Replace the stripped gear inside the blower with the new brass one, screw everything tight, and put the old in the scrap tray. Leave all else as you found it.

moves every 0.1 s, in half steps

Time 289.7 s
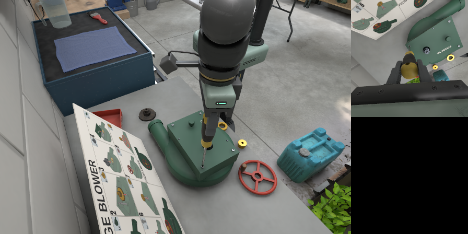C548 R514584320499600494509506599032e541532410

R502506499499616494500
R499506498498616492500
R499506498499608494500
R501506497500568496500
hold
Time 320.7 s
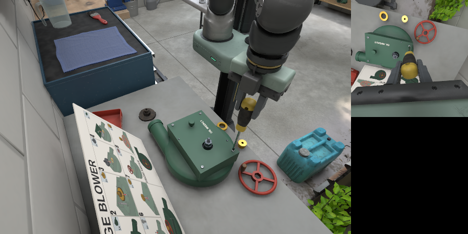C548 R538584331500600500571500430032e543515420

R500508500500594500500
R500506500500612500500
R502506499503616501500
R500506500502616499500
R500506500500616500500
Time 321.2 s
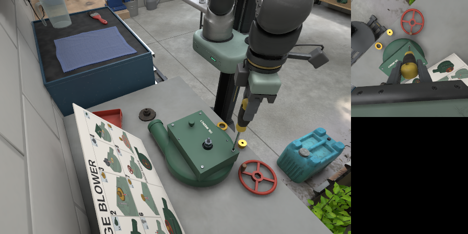C548 R538584331501600500479500402032e549516420

R502506499500618500500e527506495
R502506499503618501500
R502506499501616502500
R500506500500616500500
R500506500500616500500
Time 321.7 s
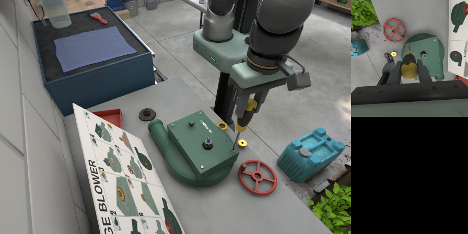C548 R538584331500600499403500476032e555517419

R500506500500618500500e526512494
R500506500500618500500
R502506499500616500500
R502506499500616500500
R500506500500616500500
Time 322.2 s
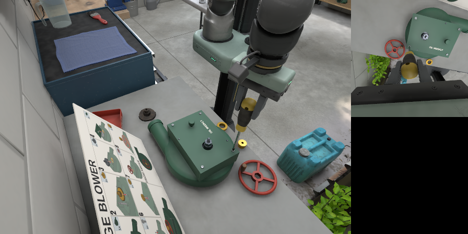C548 R538584331500600500435500576032e560519418

R500506500500616500500e524514493
R500506500500618500500
R502506499500618500500
R501506497500616500500
R501506497500616500500e520520490
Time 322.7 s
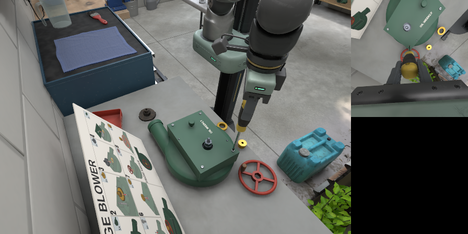C548 R538584331500600500540500592032e565523417

R502506499500608500500
R502506499501568502500
hold
R500506500500504500500
hold
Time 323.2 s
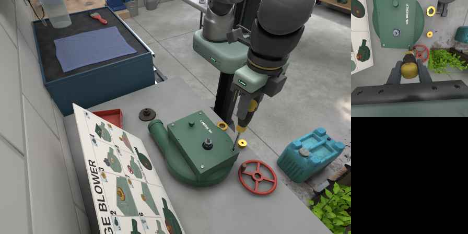C548 R538584331500600500580500560032e567525416

hold
R499502498
R500498500
R500494500
R500490500500494500500
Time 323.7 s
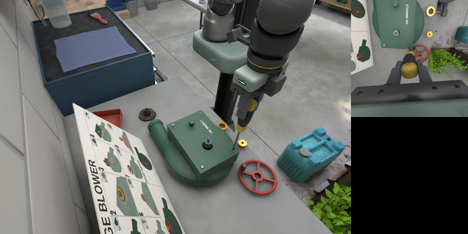C548 R538584331500600500580500560032e567525416

R500494500500452500500
R500498500500406500500
R500498500500388500500e489488504
R500498500500386500500
R500502500500386500500
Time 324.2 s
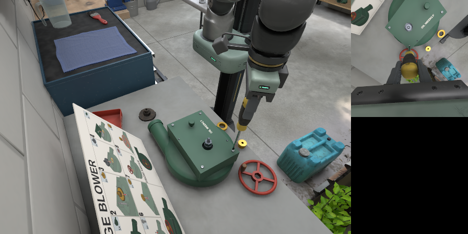C548 R538583331499600500511500599032e564522417

R500500500500386500500
R500498500500386500500
R500500500500386500500e486492504
R500500500500386500500
R500500500500386500500
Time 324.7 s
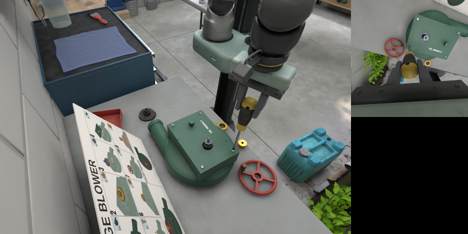C548 R538583330500600500416500555032e559519419

R500498500500386500500
R500498500500386500500
R500500500500386500500e485494502
R500500500500386500500
R500500500500384500500
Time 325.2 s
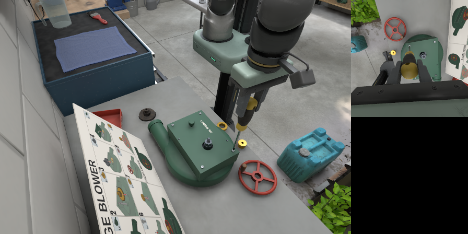C548 R538583330500600500414500449032e554516419

R500500500500384500500
R500500500500386500500
R500498500500386500500e485498502
R500498500500386500500
R500500500500386500500
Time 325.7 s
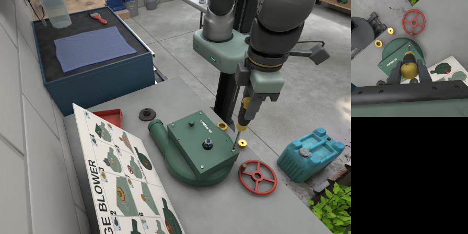C548 R538583330500600500507500400032e548516420

R500500500500386500500
R498502501500394500500
R500504500499434498500
R500506500499478498500
R500508500
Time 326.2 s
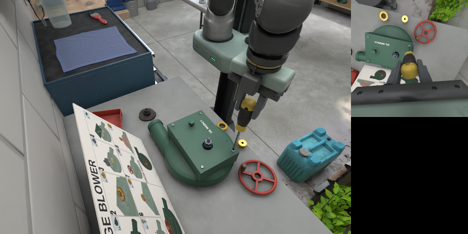C548 R538584330501600500573500431032e543515420

R500508500500506500500
R500508500500540500500
R502508499501576502500e522502498
R502506499501592502500e527504498
R500506500500594500500
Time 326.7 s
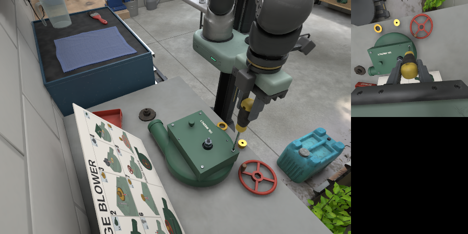C548 R538584331500600500533500406032e547516420

R500506500500594500500
R500506500500594500500
R502506499500594500500
R500506500502594499500
R499506498502596499500e522508494
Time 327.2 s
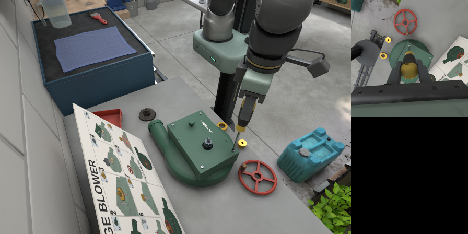C548 R538584331500600499448500415032e550516420

R502506499500590500500
R502506499501558502500
hold
hold
hold
